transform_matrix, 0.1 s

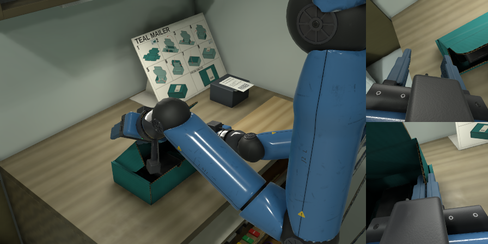R 540 -75 114, 98 -6 -21, -7 -100 -5, 6. L 526 185 240, 78 -15 -61, -48 -77 -42, 57. Base. Camera -90 706 774, 55 -65 -53, -77 -64 -1
right matrix: 0.204 -0.074 0.976 0.540 -0.063 -0.996 -0.063 -0.075 0.977 -0.049 -0.208 0.114; gripper: 0.006
left matrix: 0.403 -0.480 0.780 0.526 -0.620 -0.770 -0.153 0.185 0.673 -0.422 -0.607 0.240; gripper: 0.057
base: 0.000 0.000 0.000

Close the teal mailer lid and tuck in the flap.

right matrix: 0.209 -0.075 0.975 0.541 -0.062 -0.996 -0.064 -0.075 0.976 -0.047 -0.213 0.112; gripper: 0.000
left matrix: 0.370 -0.572 0.732 0.540 -0.730 -0.667 -0.152 0.177 0.575 -0.478 -0.664 0.262
